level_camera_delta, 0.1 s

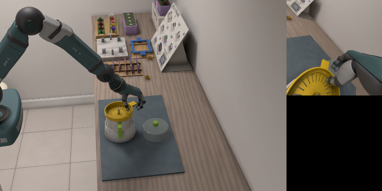R -57 976 1307, 0 100 0, 96 0 27, 29, tips 15 25 125, 21 69 125, 4 69 125. Base. Camera 1126, -1 57 82, 100 1 0

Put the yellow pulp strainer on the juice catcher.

R501482507501499496531t500485500i501515500m499515500 B500500500
